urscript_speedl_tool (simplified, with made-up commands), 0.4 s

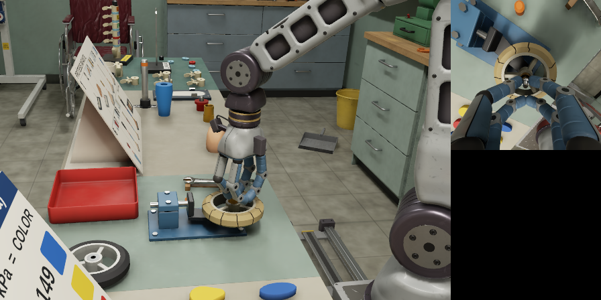R 49 465 865, 0 100 0, 74 0 68, 7, tips 19 -12 146, 18 12 146, -18 6 143, -18 -6 143. Camera 551, 2 39 92, 100 -4 0

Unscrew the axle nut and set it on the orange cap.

speedl(in_tool([0.017, 0.034, 0.000, 0.01, 0.01, -2.19]), a=5)
rq_move(255)
set_thumb([0.000, 0.000, 0.000])
set_index([0.000, 0.000, 0.000])
set_middle([0.000, 0.000, 0.000])
set_ring([0.000, 0.000, 0.000])
